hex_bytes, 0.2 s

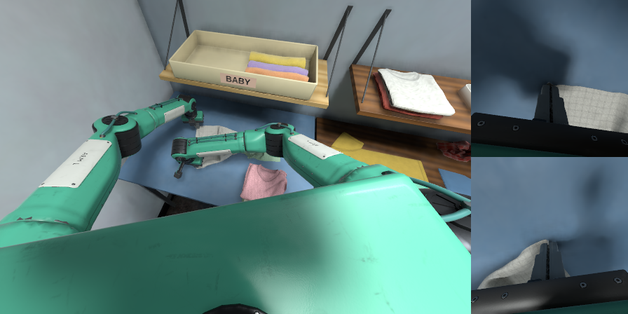R -202 721 366, 4 99 16, -99 2 14, 2. L -228 724 628, 3 98 18, 100 -3 1, 1. Base. Camera 738, 0 87 50, 100 0 0

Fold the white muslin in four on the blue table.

8067A37E27F37EE6A2FFF7CC7D47C27FE81F735FFF800800800
